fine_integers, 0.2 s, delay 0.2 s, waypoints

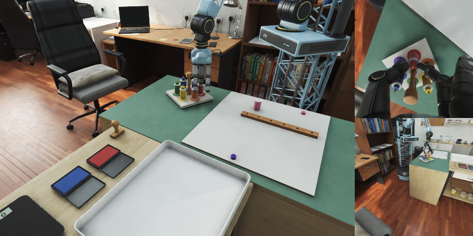R 638 140 889, -3 -4 -100, 29 96 -4, 17, tips 0 -23 176, 30 114 166, 0 17 177, -30 111 167. Base. Camera 1014 1182 1390, -19 -81 -56, -97 24 -2
63806,14001,88860,-4556,-30839,637,1667,0,-2294,17552,3034,11357,16631,0,1702,17736,-3034,11117,16726,0,0,0

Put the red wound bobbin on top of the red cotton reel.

63772,13961,88603,-4565,-30865,555,203,0,-2101,17548,3034,11697,16324,0,1402,17641,-3034,11108,16735,-2,2,13
